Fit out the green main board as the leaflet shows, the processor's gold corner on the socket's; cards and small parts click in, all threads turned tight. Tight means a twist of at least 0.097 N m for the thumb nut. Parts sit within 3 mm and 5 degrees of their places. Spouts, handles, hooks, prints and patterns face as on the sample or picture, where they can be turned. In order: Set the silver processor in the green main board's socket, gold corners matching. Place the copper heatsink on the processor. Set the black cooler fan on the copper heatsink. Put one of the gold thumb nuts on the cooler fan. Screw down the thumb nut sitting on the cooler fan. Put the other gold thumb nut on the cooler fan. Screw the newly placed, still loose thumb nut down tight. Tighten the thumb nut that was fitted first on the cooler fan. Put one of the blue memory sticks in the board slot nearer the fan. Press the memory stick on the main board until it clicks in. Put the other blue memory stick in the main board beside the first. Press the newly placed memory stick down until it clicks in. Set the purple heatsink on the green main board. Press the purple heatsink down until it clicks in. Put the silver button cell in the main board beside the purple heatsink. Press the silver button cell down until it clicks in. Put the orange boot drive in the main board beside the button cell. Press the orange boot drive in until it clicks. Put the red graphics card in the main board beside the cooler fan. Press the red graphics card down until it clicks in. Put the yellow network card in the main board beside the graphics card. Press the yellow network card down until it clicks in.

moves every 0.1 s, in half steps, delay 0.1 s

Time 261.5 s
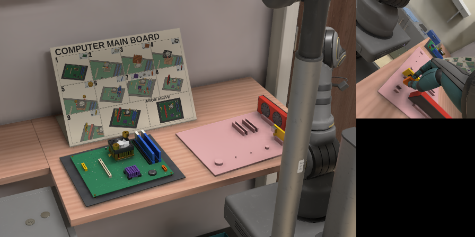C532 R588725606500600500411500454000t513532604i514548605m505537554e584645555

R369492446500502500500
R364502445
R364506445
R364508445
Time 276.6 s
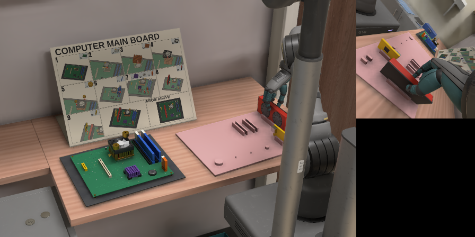C532 R576729631500600500411500454011t513522604i513555605m506537562e578656576

Rt500499500i500496500
Rt500501500i500499500
Rt501506499i501495499m500500499
Rt501512497i501491497m500500497
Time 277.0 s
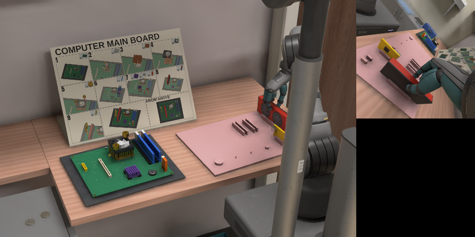C532 R576729631500600500411500454009t513523605i513552605m506537562e578656576

Rt501514496i502488496
Rm500500497
Rt501514496i502487496m500500497
hold
Rm500500497
hold
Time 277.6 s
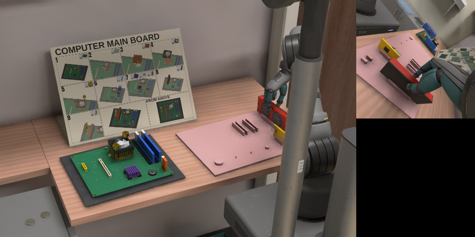C532 R576729631500600500411500454006t513525604i513551605m506537558e578656576

hold
R500488500m500500498
R500472500
R492440497
R480418490i502487495m500501498
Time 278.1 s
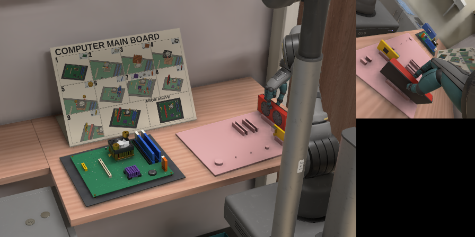C532 R576727631500600500411500454006t513525604i513551605m506537555e578656575

R447414474
R418430457
R390454444
R379474439
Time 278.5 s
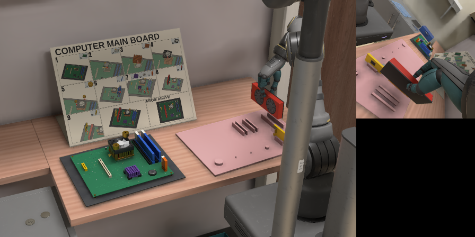C532 R567715627500600500411500454007t513525604i513551605m506538553e578651568

R374486435
R372490434
R372492434
R372492434500502500500
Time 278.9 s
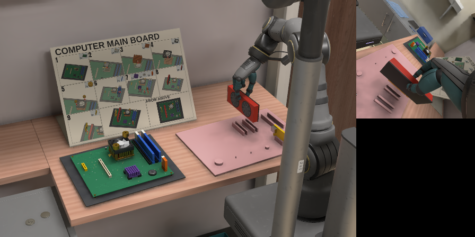C532 R549712617500600500411500454007t513525604i513551605m506538553e578646557

R374492435
R374490435
R374490435
R374490435
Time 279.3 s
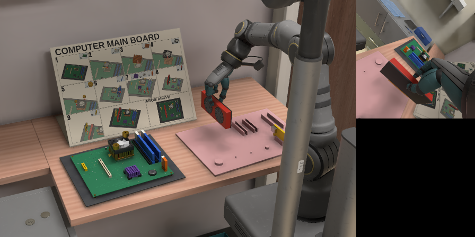C532 R526711605501600500411501455007t513525604i513551605m506538553e578645551

R374490435
R374490435
R374492435e461506496
R371492435
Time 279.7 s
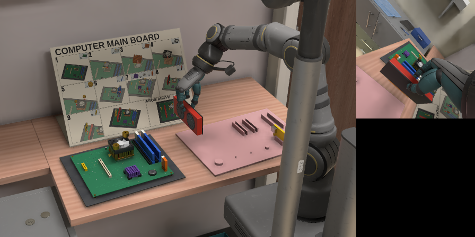C532 R505710594501600500411501455007t513525604i513551605m506538553e575645549

R372492434
R374490435
R376490436
R373490437
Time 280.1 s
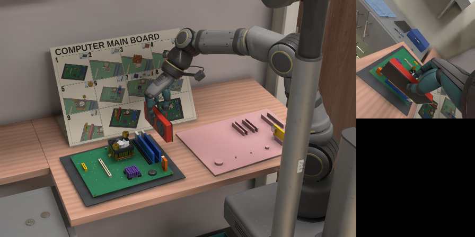C532 R484708583501600500411501455007t513525604i513551605m506538553e566647549

R373492437
R374494438500502503500
R379506439
R387526442
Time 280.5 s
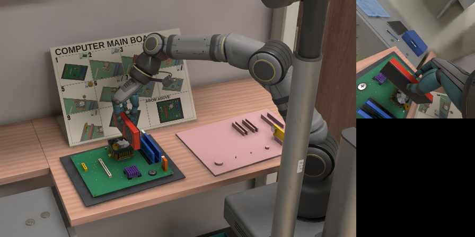C532 R463707572501600500411500455007t513525604i513551605m506538553e555652550

R413556456
R443580473e449542495
R475578489e470526498
R492562497
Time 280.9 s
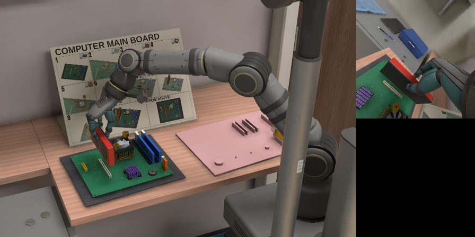C532 R449717565500600500410500455007t513525604i513551605m506538553e544660550

R500534500
hold
hold
hold
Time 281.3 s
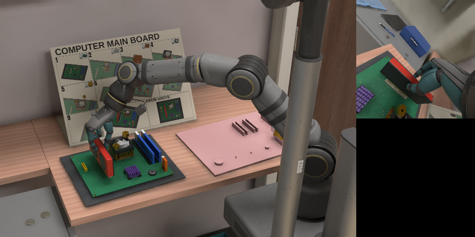C532 R448723565500600500410500456007t513525604i513551605m506538553e542662550

hold
hold
hold
R503496502
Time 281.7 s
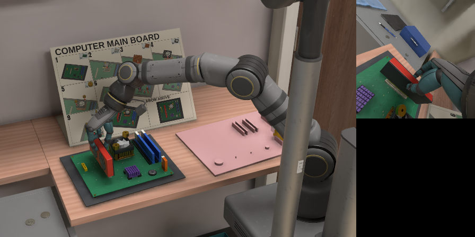C532 R448723565500600500410500456007t513525604i513551605m506538553e542662550

hold
hold
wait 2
R502502501
R502506501499502502500
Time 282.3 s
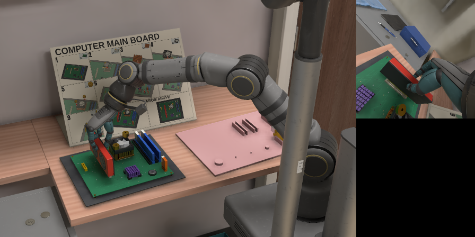C532 R448723565500600500410500456007t513525604i513551605m506538553e542662550

R502510501499502504500
R503510500
R503508500
R502508501
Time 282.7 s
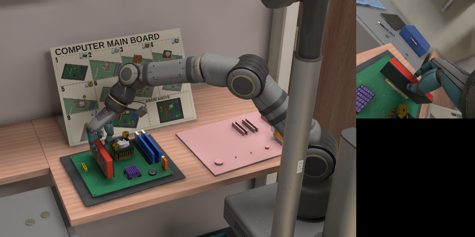C532 R448724565498600500410498456007t513525604i513551605m506538553e542661550

R502508501
R502508501
R502508501
R502506501
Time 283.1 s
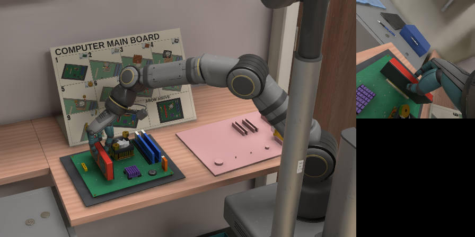C532 R448726565498600500410498456007t513525604i513551605m506538553e542662550

R502504501
hold
hold
R502502501t501507498i501493498
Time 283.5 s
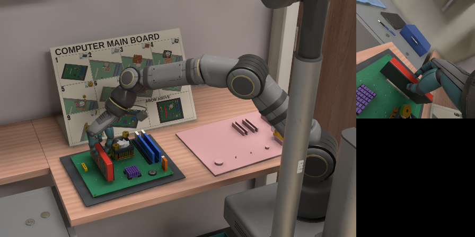C532 R448727565498600500410498456007t513525604i513551605m506538553e542662550

Rt501500500i500499500
Rt500499500i500501500
Rt500498500i500501500
Rt500498500i500502500
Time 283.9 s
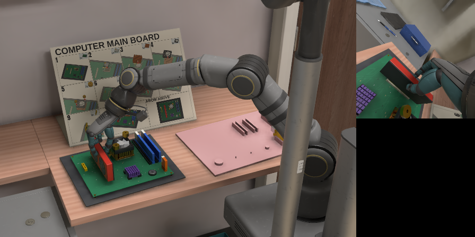C532 R448727564498600500410498456009t513524604i513553605m506538553e542662550

Rt500497500i500502500
Rt500495500i500507500m500498503
Rt500496500m500499503
Rt500498500i500504500m500500505
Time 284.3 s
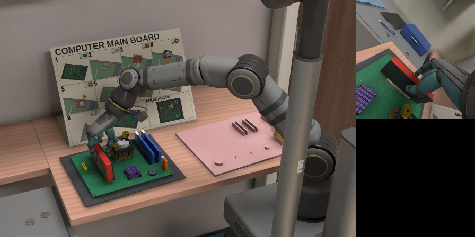C532 R448727565498600500410498456015t513520604i513558606m506537554e542662550

Rm500500505
R502492501m499500505
R502482501m499500504
R502470501m500500502
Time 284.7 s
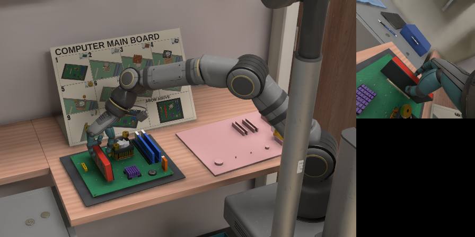C532 R448727565498600500410498456017t513519604i513560606m505537560e542662550

R502466501m500500502
R502470501
R502480501
hold
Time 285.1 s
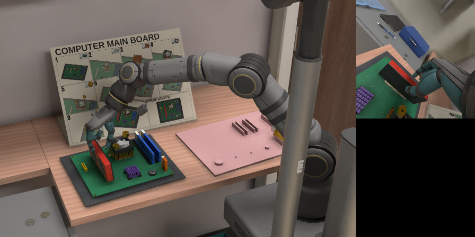C532 R448722564498600500410498456017t513519604i513560606m505537562e543661550

hold
hold
R500500503t500503500i500497500
Rt500505500i500494500
R502502504
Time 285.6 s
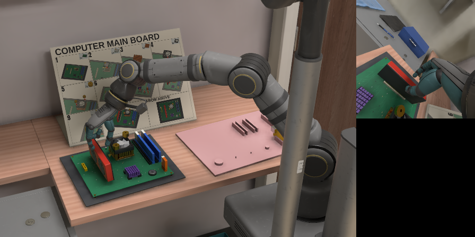C532 R448721565498600500410498456015t513520604i513559606m505537562e543661550

Rt500504500i500494500
R503502502500500497500t500504500i500494500
R502502501t500504500i500494500
Rt500504500i501494500
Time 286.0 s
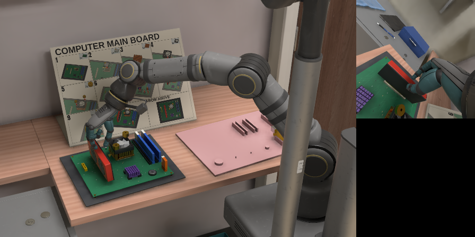C532 R448722565498600500410498456006t513525604i513552606m505537562e543661550

R500502503501500498500t500504500i501494500
R500502503t500504500i501494499
R500502503t500504500i501494499
R502504501t500504500
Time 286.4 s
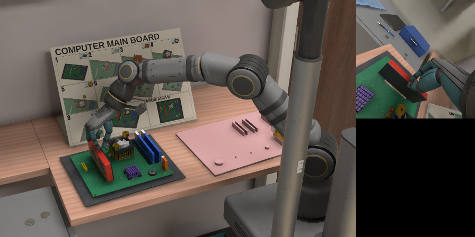C532 R448722565500600500410500456000t513530604i514545605m505537562e542661550

R503506502t500505500i500498500
R508506503t500505500
R511506505t500503500
R511508505t500506498i501493498m500500499
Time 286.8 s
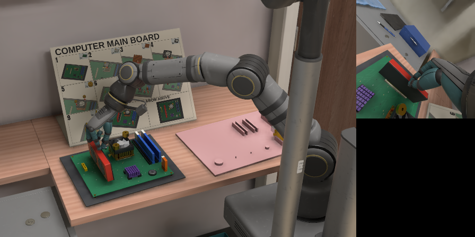C532 R449723565499600500410499456000t513533605i514544606m505537562e542662550

R508512506i501494498m500500497
R505514504500500497500
Rm500500497
Rm500500498
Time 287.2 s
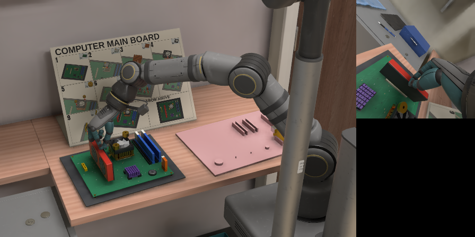C532 R449723565499600500410499456000t512534605i514542605m505537560e543661550

Rm500500498
Rt501505499
hold
R504516505t501506498i501494498
Rt501508497i501493497m500500498
R505520506
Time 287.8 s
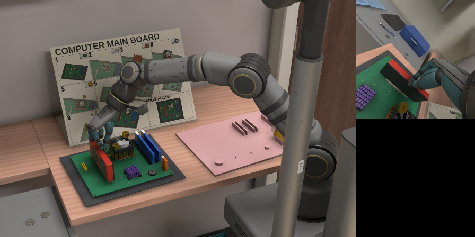C532 R449723565499600500410499456000t513534605i514542605m505537558e543661550

R504522505m500500498
R504524505m500501498
hold
hold
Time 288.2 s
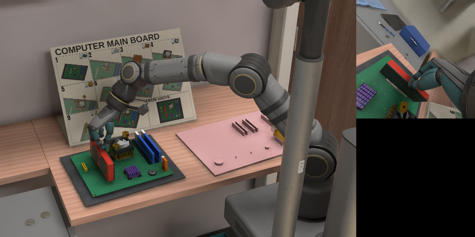C532 R450723565499600500410499456000t512532605i515540604m505537555e543661551

R500526503
R498528503
R498532503
R499534504
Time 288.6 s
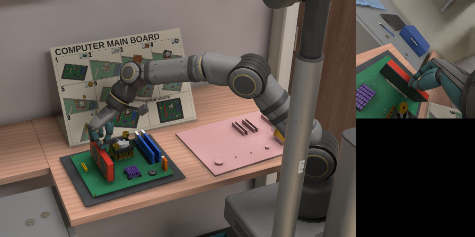C532 R449723565499600500410499456000t512532605i515540604m505538554e543661551

R502534504
R504534505
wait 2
R504528505
R504522505
R504512505
R504502505
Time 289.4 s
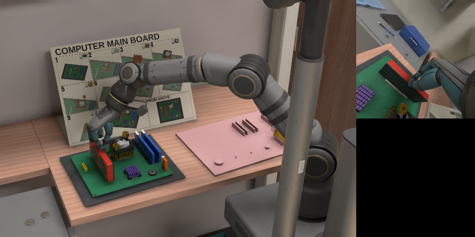C532 R449723565499600500410499456000t512532605i515540604m505538554e542662551

R504490505
R502482504
R502480504i501494498
hold
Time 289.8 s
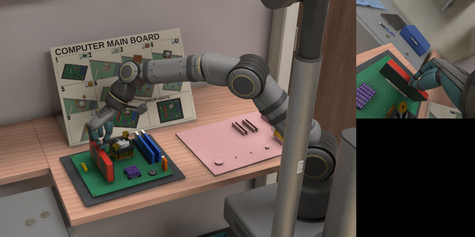C532 R449722566500600500410500456000t512533605i514541605m505538554e543661551

hold
hold
hold
R502486501t501506498i501495498
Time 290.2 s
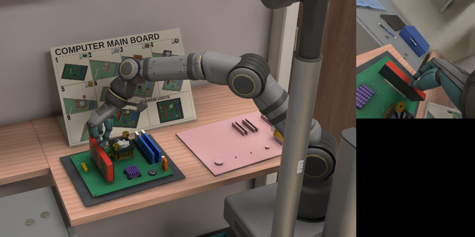C532 R449721566500600500410500456000t512534604i514542605m505538554e543661550

R506474502t501500499i500502500m500499503
R531466508t501493500i499510500m500499507
R563468519t500490500i498512500
R599478530t500492500i499510500m500500505
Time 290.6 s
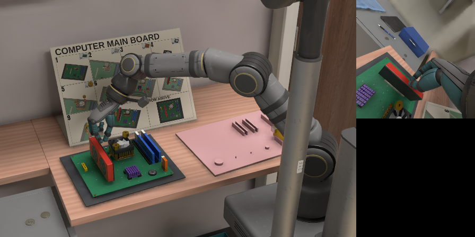C532 R451717566500600500410500456000t513531604i514547605m505537559e544660550

R622490537
R634502541
R638508539500498500500
R639510540
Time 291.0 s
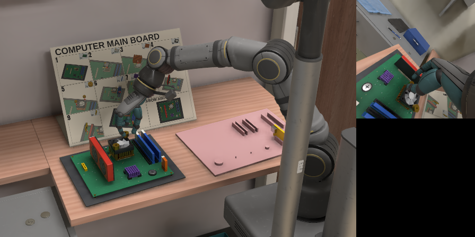C532 R470716572500600500410500457008t513525604i513554605m505537562e557651549

R639508540
R638508542
R638508542
R638510542
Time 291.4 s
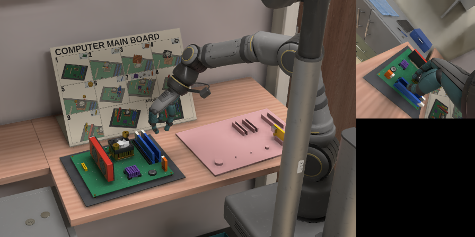C532 R492717579499600500410499456008t513524604i513554605m505537562e571645547

R638510542498498499500
R638510542
R638508542
R638508542
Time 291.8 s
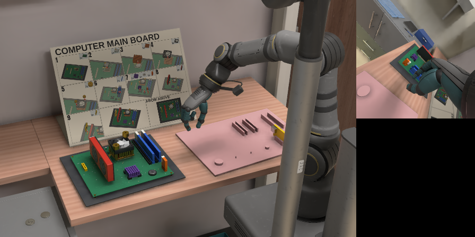C532 R515719585499600500411499455008t513524604i513554605m505537562e581643543

R638508542
R638510542
R638510542
R638510542500498497500
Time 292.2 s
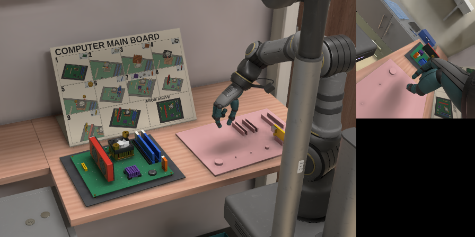C532 R537720592499600500411499455008t513524604i513554605m505537562e587643541

R637508543
R639508544
R637510543
R629514540
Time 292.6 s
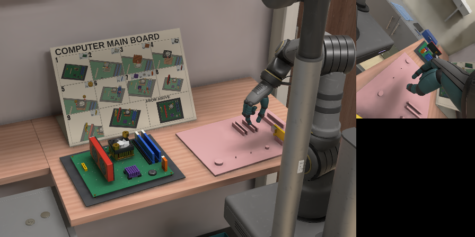C532 R559722598499600500411499455008t513524604i513554605m505537562e588643542

R616520535
R583524526
R550528517e480506537
R522522507
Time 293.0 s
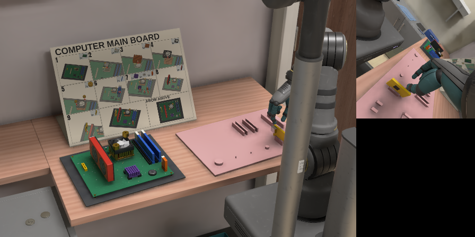C532 R576725604500600500411500454008t513524604i513554605m505537562e586644549

R508512503
R503504502500500500500
hold
hold
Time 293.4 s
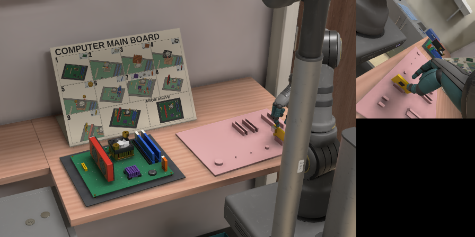C532 R578727604500600500411500454008t513524604i513554605m505537562e584644552

hold
hold
hold
R497500500
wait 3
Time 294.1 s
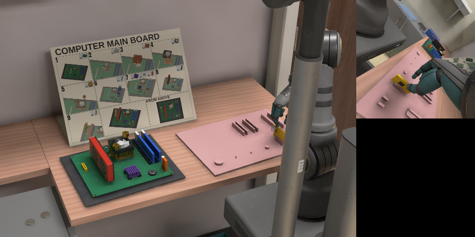C532 R578727604500600500411500454008t513524604i513554605m505537562e584644552

hold
R500506500
R500512500
R500524500500498500500
R500532500
R500532500
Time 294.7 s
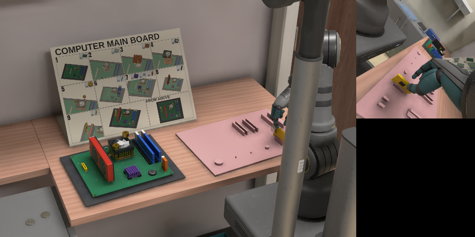C532 R578729604500600500411500454008t513524604i513554605m505537562e583644553

R500526500
hold
hold
hold
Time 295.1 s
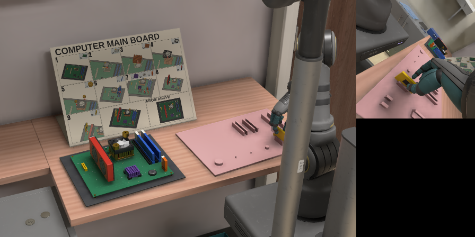C532 R578733604500600500411500454008t513524604i513554605m505537562e582645555

hold
Rt500504500i500496500
hold
Ri500496500
Rt500503500i500496500
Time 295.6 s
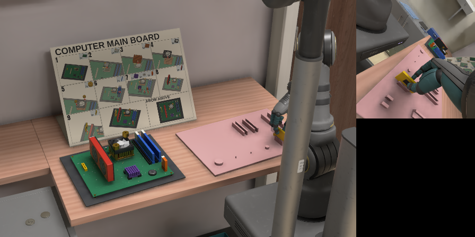C532 R578734604500600500411500454004t513527604i513551605m505537562e582645556

Rt500503500i500496500
Rt500503500i501495500
Rt500503500i501495500
Rt500503501i501495500
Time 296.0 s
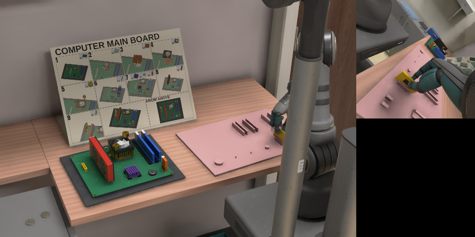C532 R578734604500600500411500454000t513530604i514547606m505537562e582645555

Rt500502500i500497499
Rt501506498i501494497m500500497
Ri501494497
Rt501512497i501492498
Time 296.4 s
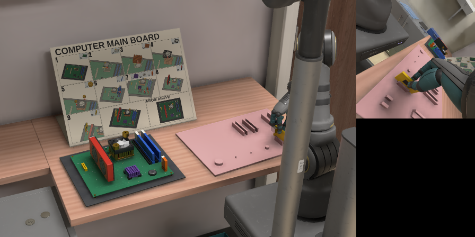C532 R578733604500600500411500454000t513530605i514544606m505537561e582645555

Rt501511497m500500497
hold
hold
R500488503m500500497
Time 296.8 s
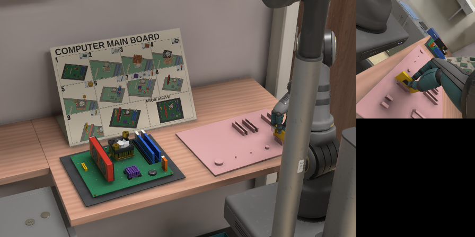C532 R578733604500600500411500454000t513531605i514545606m505537558e582645555

R496474502
R475456494
R448448487
R411452477
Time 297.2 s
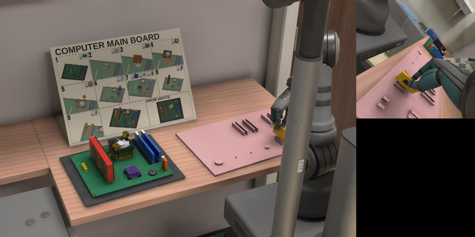C532 R576729604500600500411500454000t513531605i514545606m505537555e583645553

R385464471
R368476468
R362480466
R360484464
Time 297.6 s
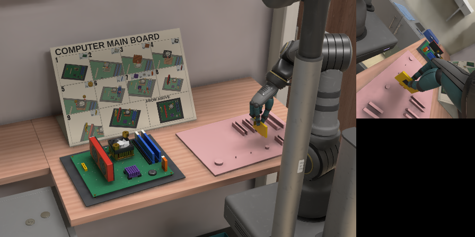C532 R558723599500600500411500453000t513531605i514545606m505537555e587643545

R360484464
R362484466
R360482464
R360482464
